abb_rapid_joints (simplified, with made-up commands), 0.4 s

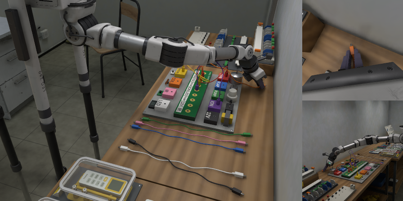R joints 8 84 -100 61 -105 45 26, 945 317 17, 47 33 -82, 57 -82 0, 11. Torso joints 642. Base. Camera 799 -908 677, -25 80 -55, 95 30 0
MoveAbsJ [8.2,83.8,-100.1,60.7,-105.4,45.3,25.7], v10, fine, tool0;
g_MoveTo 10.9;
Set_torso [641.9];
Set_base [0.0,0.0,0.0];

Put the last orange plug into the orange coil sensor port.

MoveAbsJ [9.5,90.7,-96.1,64.4,-98.5,54.9,22.3], v300, fine, tool0;
g_MoveTo 0.0;
